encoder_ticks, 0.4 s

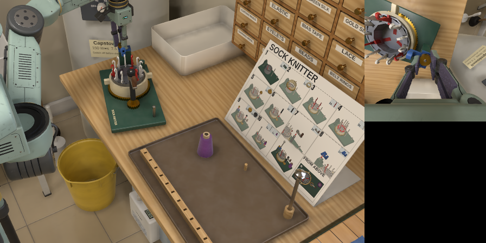R joints -79 115 105 62 61 90 -166, 650 472 141, 0 0 -100, -11 99 0, 23. Torso joints 608. Base. Camera 195 -811 1016, 35 64 -68, 88 -47 2
1153,3361,3246,2751,2739,3067,160,23,608,0,0,2048

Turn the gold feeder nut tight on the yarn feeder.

1146,3338,3205,2752,2778,3087,542,0,608,0,0,2048
